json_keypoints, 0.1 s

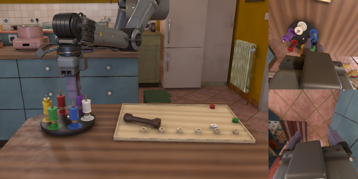R 498 -261 838, 0 0 -100, 0 -100 0, 94. L 465 689 994, -1 0 -100, 37 93 0, 20. Base. Camera 484 1438 1247, -26 -91 -31, -96 28 -1
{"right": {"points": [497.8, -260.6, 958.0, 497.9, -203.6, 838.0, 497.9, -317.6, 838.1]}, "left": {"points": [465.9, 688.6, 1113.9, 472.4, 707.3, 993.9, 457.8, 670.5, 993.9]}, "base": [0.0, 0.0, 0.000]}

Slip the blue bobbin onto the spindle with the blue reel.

{"right": {"points": [497.2, -260.7, 957.8, 497.2, -203.7, 837.8, 497.2, -317.7, 837.8]}, "left": {"points": [472.4, 687.7, 1114.4, 478.4, 704.2, 994.4, 465.7, 672.1, 994.3]}, "base": [0.0, 0.1, 0.000]}
